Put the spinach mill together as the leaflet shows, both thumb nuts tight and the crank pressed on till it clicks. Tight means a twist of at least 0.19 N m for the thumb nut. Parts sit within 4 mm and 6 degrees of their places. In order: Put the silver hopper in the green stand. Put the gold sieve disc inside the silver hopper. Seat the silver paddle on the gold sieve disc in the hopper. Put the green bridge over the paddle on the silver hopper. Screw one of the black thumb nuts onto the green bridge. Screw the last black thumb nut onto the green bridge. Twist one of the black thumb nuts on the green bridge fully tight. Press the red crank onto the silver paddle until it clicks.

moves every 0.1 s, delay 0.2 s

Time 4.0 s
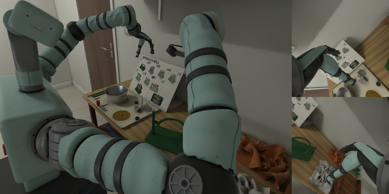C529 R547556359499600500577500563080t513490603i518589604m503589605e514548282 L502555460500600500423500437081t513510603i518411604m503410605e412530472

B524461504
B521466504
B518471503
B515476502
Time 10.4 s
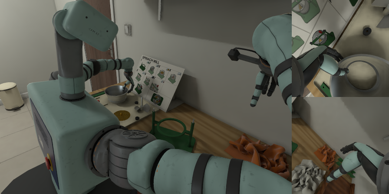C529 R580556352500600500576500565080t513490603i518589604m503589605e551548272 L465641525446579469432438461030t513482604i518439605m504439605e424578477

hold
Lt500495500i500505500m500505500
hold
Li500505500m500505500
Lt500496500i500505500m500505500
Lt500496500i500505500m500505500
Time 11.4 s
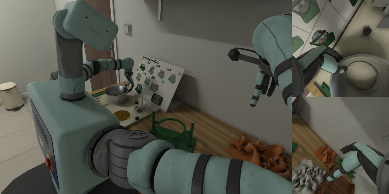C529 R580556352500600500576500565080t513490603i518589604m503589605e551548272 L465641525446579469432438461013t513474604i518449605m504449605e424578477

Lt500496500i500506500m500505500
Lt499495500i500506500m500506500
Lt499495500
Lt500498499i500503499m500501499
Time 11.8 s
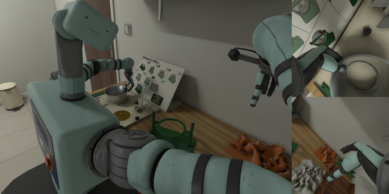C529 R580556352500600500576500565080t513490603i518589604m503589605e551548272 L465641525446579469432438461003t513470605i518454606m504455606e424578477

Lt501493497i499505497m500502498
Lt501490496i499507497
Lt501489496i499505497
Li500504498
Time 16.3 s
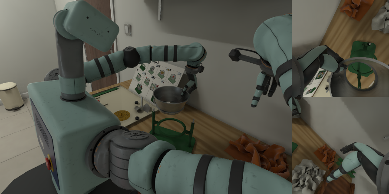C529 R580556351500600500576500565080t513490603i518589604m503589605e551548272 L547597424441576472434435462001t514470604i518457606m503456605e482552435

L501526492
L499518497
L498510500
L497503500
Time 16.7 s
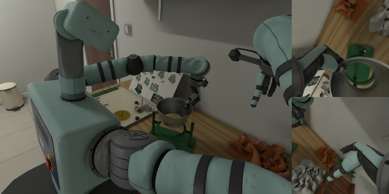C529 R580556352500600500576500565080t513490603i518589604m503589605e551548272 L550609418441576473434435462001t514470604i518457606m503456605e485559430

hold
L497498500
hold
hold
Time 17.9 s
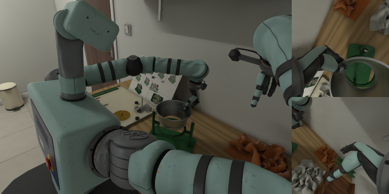C529 R580556352500600500576500565080t513490603i518589604m503589605e551548272 L549611418441576473434435462001t514470604i518457606m503456605e485560431

L496507503499499500500t501490496i499505497
L495515505498498500500
L496515504498498500500
L497512502
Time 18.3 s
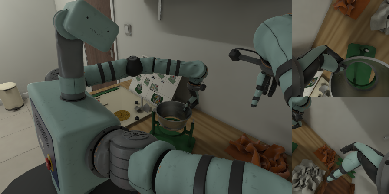C529 R580556351500600500576500565080t513490603i518589604m503589605e551548272 L549614419441576472434435462001t514470604i518457606m503456605e485561432

L498509500
L498507499
L497506499
L497505500
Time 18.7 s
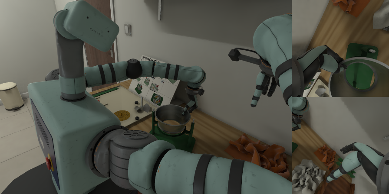C529 R580556352500600500576500565080t513490603i518589604m503589605e551548272 L549620420442576470435435462001t513470604i518458605m503456605e484565434

L497503500
hold
L496499500
hold
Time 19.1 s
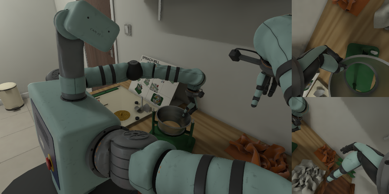C529 R580556352499600500576500565080t513490603i518589604m503589605e551548272 L549622420442576470435435462000t514470604i518458605m503457605e485567433

hold
hold
Lt500490497i499504498
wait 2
L497492500
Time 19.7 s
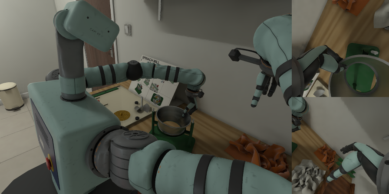C529 R580556352500600500576500565080t513490603i518589604m503589605e551548272 L549623420442576470435435462000t514470604i518458605m503457605e484567434

L498485500
L498481500
L498482499
L497484500
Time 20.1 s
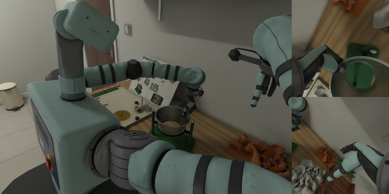C529 R580556352500600500576500565080t513490603i518589604m503589605e551548272 L548620420442576470435435462001t513470604i517457605m503456605e484565434

L497486500
L498490500
hold
hold
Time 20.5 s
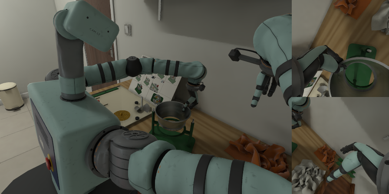C529 R580556352500600500576500565080t513490603i518589604m503589605e551548272 L548614420442576470434435462001t513470604i517457605m503456605e484562434

hold
L497497500
hold
hold
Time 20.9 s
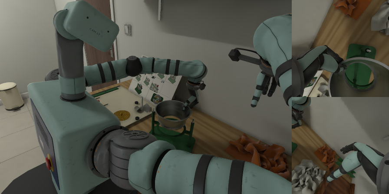C529 R580556352500600500576500565080t513490603i518589604m503589605e551548272 L549613420442576470434435462001t513470604i517457605m503456605e484562433

hold
L497506499499499500500
L497514498498499500500
L497514499498499501500
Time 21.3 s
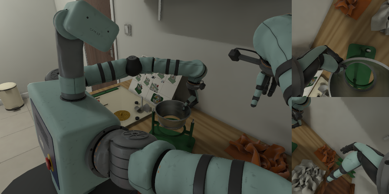C529 R580556352500600500576500565080t513490603i518589604m503589605e551548272 L549613420442576470434435462001t513470604i517457605m503456605e484561434

L497509500
L497507500
L497506500
L498506500
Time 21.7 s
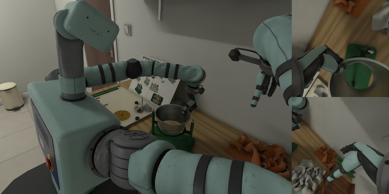C529 R580556352500600500576500565080t513490603i518589604m503589605e551548272 L548619419442575468435434462001t513470604i517457605m503456605e484565434

L498505500
L497502500
L497500500
hold
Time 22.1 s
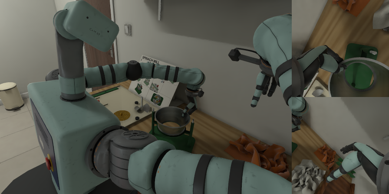C529 R580556351500600500576500565080t513490603i518589604m503589605e551548272 L548622419442575468435434462001t513470604i517457606m503456605e484567434

hold
hold
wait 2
L498499499500500499500t500495499i500502500m500501500
Lt501500500i500499500m500501500
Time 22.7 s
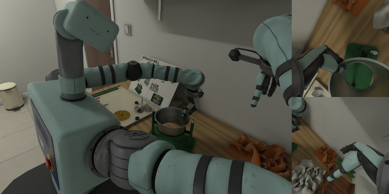C529 R580556352500600500576500565080t513490603i518589604m503589605e551548272 L548623419442575468435434462001t513470604i517457605m503456605e484567434

L497498500t500501500m500499500
Lt500501500i500499501m500498500
Lt500502500i499498501m500497500
Lt500503500i499498501m500496500
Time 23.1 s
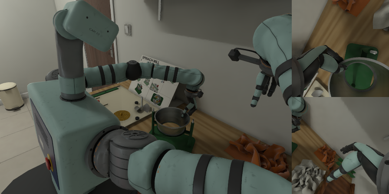C529 R580556352500600500576500565080t513490603i518589604m503589605e551548272 L548623419443576468435435462004t512472604i517455606m503455605e484567435

Lt500509500i499488501m500490500
Lt500510500i500485500m500488500
Lt500507500i501487500
Lt500502500i502493498
hold
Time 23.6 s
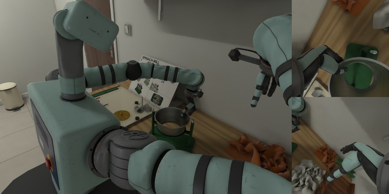C529 R580556351500600500576500565080t513490603i518589604m503589605e551548272 L548623419443575468435434462019t512479605i516447608m503446605e484567435

hold
Li500500499
hold
L500492501
L502480502
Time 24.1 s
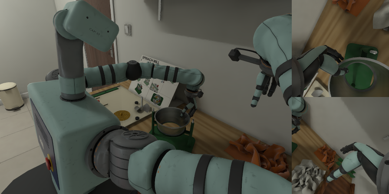C529 R580556351500600500576500565080t513490603i518589604m503589605e551548272 L548623419443575468435434462028t512481605i518441606m503441605e484567435

L503472504
L503468506
L496471511501501498500
L487479518502502496500
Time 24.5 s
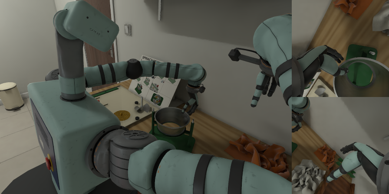C529 R580556352500600500576500565080t513490603i518589604m503589605e551548272 L550616420443575468435434462027t512481605i518441605m503441605e485564433

L477489526503503494500
L468499531504503493500
L463507532504503492500
L462511531504503492500
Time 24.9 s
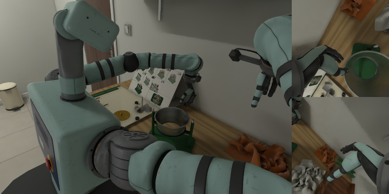C529 R580556351499600500576500565080t513490603i518589604m503589605e551548272 L546607428447580472430440462027t512481605i518441605m503441605e478558443

L462514529504503492500
L461515528504504492500
L459515527503504492500
L458515525503504492500
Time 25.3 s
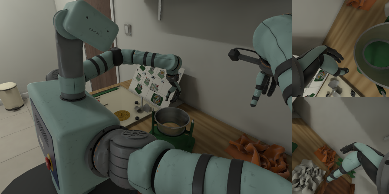C529 R580556352500600500576500565080t513490603i518589604m503589605e551548272 L530612442457588480421452462027t512481605i518441605m503441605e459559464

L456516522504504492500
L455515518503503492500
L454515516503503492500
L454515513503503491500
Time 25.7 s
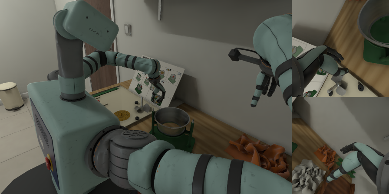C529 R580556352499600500576500565080t513490603i518589604m503589605e551548272 L512620454468594488413466464027t512481605i518441605m503441605e435564475

L453515511503503492500
L452515509502504492500
L452515507502504492500
L452516507502503492500
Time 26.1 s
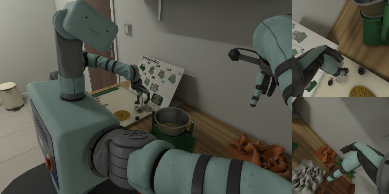C529 R580556352500600500576500565080t513490603i518589604m503589605e551548272 L492627460481598494408480467027t512481605i518441605m503441605e409567477

L455516506502503492500
L460516505502503493500
L468515504501502495500
L479512502501501496500
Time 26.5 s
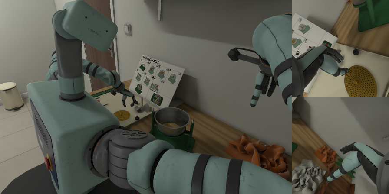C529 R579556352500600500576500565080t513490603i518589604m503589605e551548272 L472635464494600498404494472027t512481605i518441605m503441605e384562471

L489509501
L495505500
L498501500
hold
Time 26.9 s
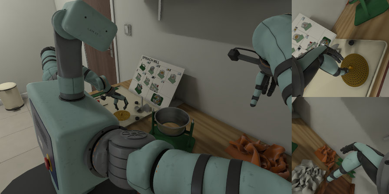C529 R580556352500600500576500565080t513490603i518589604m503589605e552548272 L462641465500600500403501474027t512481605i518441605m503441605e376559466

hold
hold
hold
hold
hold
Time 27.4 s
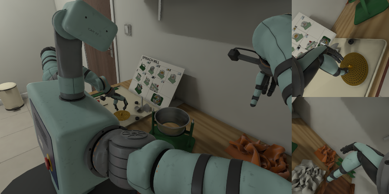C529 R580556352500600500576500565080t513490603i518589604m503589605e552548272 L462641466500600500403500474027t512481605i518441605m503441605e376559466

hold
L501499499
L502499499
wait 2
L499507498
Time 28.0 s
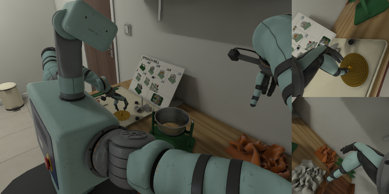C529 R580556352500600500576500565080t513490603i518589604m503589605e552548272 L463641466500600500403500474027t512481605i518441605m503441605e377560466

L499515498
L500516499
L499512499
L499506499
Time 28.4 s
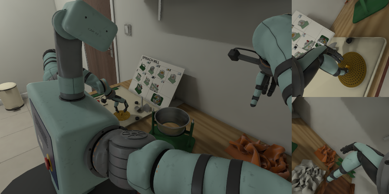C529 R580556352500600500576500565080t513490603i518589604m503589605e552548272 L463646465500600500403500474027t512481605i518441605m503441605e378562467

L499502499
hold
hold
hold
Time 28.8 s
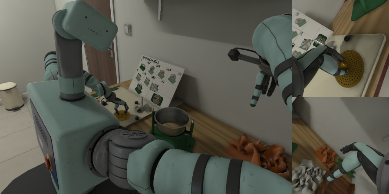C529 R580556352500600500576500565080t513490603i518589604m503589605e552548272 L463649465500600500403500474027t512481605i518441605m503441605e378565468

L500499500
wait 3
Lt500495500i500504500m500505500
hold
Lt500495500i500504500m500505500
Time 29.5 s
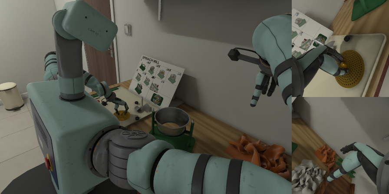C529 R580556352500600500576500565080t513490603i518589604m503589605e552548272 L463649465500600500403500474027t512481605i518441605m503441605e378565468

Lt500495500i500504500m500505500
Lt500496500i500504500m500505500
Lt500496500i500504500m500505500
Lt500495500i500504500m500506500
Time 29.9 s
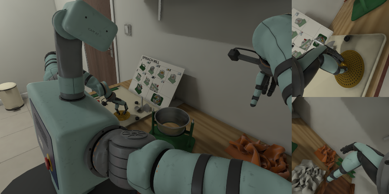C529 R580556352500600500576500565080t513490603i518589604m503589605e552548272 L463649465500600500403500474016t513475605i517446605m503447605e378565468

Lt500501500i500504500m500505500
Li500505500m500506500
Li500505500m500505500
Lt501493499i500502499m500501499
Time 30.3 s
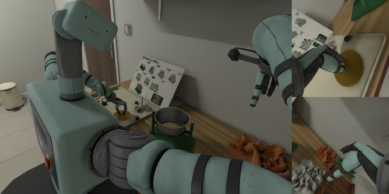C529 R580556352500600500576500565080t513490603i518589604m503589605e552548272 L463649465500600500403500474008t513472605i518450605m503454606e378565468

Lt501487497i500504498m500501498
L499495499t502483495i500506497m500502498
L499488499t501487496i499508497m501503498
L499483499t501488496i499510496m501505498
